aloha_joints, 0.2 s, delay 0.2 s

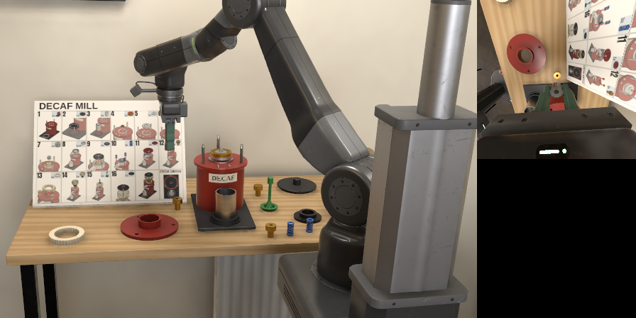R joints -39 47 61 0 71 -52, 576 331 190, 0 0 -100, 100 1 0, 23. Torso joints 491. Base. Camera -926 435 652, 93 -18 -32, -18 -98 3
[-0.674, 0.829, 1.071, 0.005, 1.240, -0.907, 0.21, 0.491, 0.000, 0.000, 0.000]

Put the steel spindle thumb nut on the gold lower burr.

[-0.562, 0.711, 1.168, -0.001, 1.260, -1.608, 0.12, 0.491, 0.000, 0.000, 0.000]
